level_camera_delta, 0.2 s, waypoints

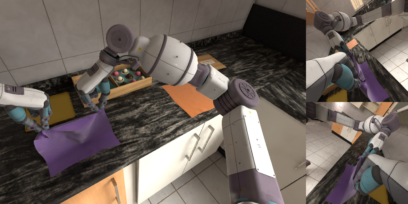R -169 456 433, 0 100 -1, -85 -1 -53, 0, tips 22 47 152, 25 65 154, 8 56 78. L -320 456 339, -1 100 0, -85 0 -53, 0, tips 21 -46 154, 25 -65 155, 9 -56 79. Base. Camera 662, 5 70 72, 100 -7 0

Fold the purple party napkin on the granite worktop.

R490517516501499500500t502516494i503484493m500500500 L490517516500500500501t502478492i504521492m500500500 B500500500
